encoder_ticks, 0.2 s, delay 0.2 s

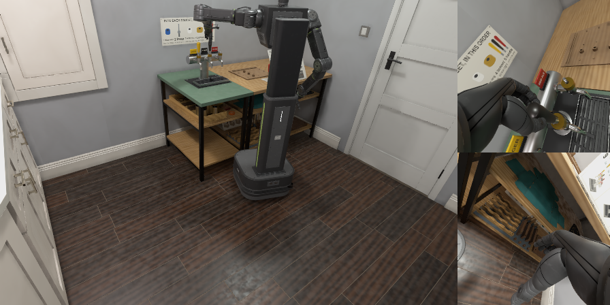R joints -40 13 0 83 0 -11 -1, 163 -299 660, -7 -19 -98, 99 13 -10, 81, tips 13 -10 103, 18 89 104, 3 90 105, -11 90 102, -24 88 86. L joints 96 68 -108 95 82 -42 15, 565 347 1083, -2 1 -100, -96 28 2, 22, tips 14 -22 104, 20 -57 105, 5 -56 105, -8 -34 54, -18 -32 49. Torso joints 863. Base. Camera -1662 829 1515, 80 -25 -55, -27 -96 5
1595,2194,2047,2997,2053,1918,2039,81,13,-10,103,18,89,104,3,90,105,-11,90,102,-24,88,86,3138,2819,816,3126,2981,1568,2216,22,14,-22,104,20,-57,105,5,-56,105,-8,-34,54,-18,-32,49,863,0,0,2048

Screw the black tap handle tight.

1594,2195,2048,3000,2053,1916,2039,81,13,-10,103,18,89,104,3,90,105,-11,90,102,-24,88,86,3040,2723,940,2831,3493,1334,1269,7,15,-44,97,18,-46,102,5,-44,101,-8,-34,50,-17,-33,45,862,0,0,2048
